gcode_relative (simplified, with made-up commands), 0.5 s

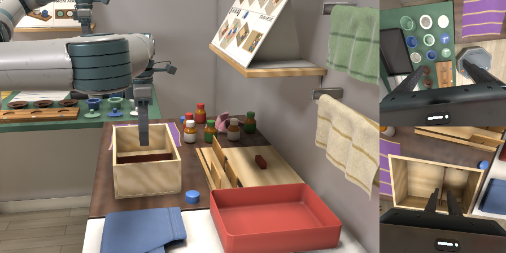R 540 -115 118, 0 0 -100, 0 -100 0, 27. L 371 482 272, 0 0 -100, 0 -100 0, 128. Base. Camera 476 -1122 532, 18 92 -35, 98 -19 0

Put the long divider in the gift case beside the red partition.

T1 G91 G1 X0.9 Y-0.1 Z1.2 A0.2 B0.1 C-0.2 S26.7
